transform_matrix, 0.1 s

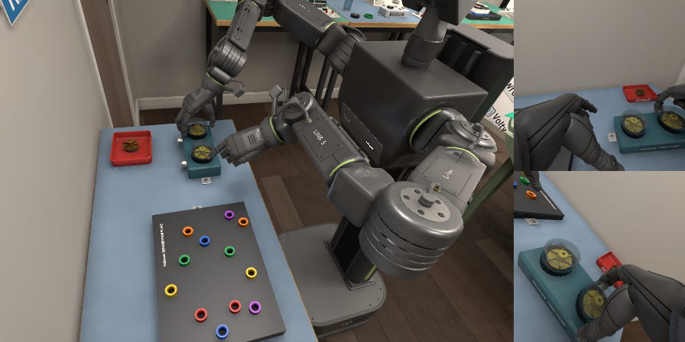R 510 -179 63, -3 -1 -100, 98 20 -3, 69, tips 13 -1 104, 20 80 106, 5 80 106, -8 34 54, -18 33 49. L 465 -6 119, 15 -55 -82, -96 -27 0, 61, tips 13 10 103, 12 -89 104, 5 -37 62, -8 -34 55, -18 -33 50. Base. Camera 613 518 582, -28 -67 -69, -95 29 11
right matrix: -0.201 0.979 -0.028 0.510 0.980 0.201 -0.013 -0.179 -0.007 -0.030 -1.000 0.063; gripper: 0.069; thumb: 0.013 -0.001 0.104; index: 0.020 0.080 0.106; middle: 0.005 0.080 0.106; ring: -0.008 0.034 0.054; little: -0.018 0.033 0.049
left matrix: 0.220 -0.963 0.153 0.465 -0.792 -0.268 -0.549 -0.006 0.569 0.000 -0.822 0.119; gripper: 0.061; thumb: 0.013 0.010 0.103; index: 0.012 -0.089 0.104; middle: 0.005 -0.037 0.062; ring: -0.008 -0.034 0.055; little: -0.018 -0.033 0.050
base: 0.000 0.000 0.000

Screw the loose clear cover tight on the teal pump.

right matrix: -0.723 0.691 -0.008 0.512 0.691 0.723 -0.009 -0.181 0.000 -0.012 -1.000 0.064; thumb: 0.013 -0.002 0.104; middle: 0.005 0.080 0.105; ring: -0.008 0.034 0.055; little: -0.018 0.033 0.050
left matrix: 0.221 -0.963 0.153 0.465 -0.792 -0.268 -0.549 -0.005 0.570 0.000 -0.822 0.119; gripper: 0.060; thumb: 0.013 0.011 0.103
